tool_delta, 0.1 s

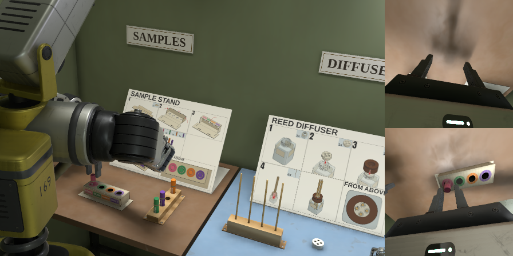R -295 698 1150, 0 100 0, 90 0 -44, 26. L -394 721 1288, 0 100 0, 40 0 92, 75. Base. Camera 782, 2 41 91, 100 -5 0

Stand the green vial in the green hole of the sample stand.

R498536478500500500500 L500500500 B500500500
